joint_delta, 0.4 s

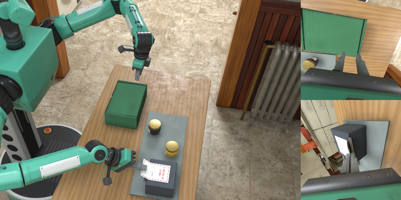R joints 107 65 -112 107 -116 36 -41, 702 -331 104, 75 25 -61, -62 -3 -78, 1. L joints 111 31 -97 94 113 -95 -117, 571 118 169, -10 0 -99, 0 100 0, 30. Torso joints 492. Base. Camera 853 -996 1172, -14 69 -71, 97 22 3

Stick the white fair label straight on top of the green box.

R499498498500507508503501 L500500500499500499500500 B500500500
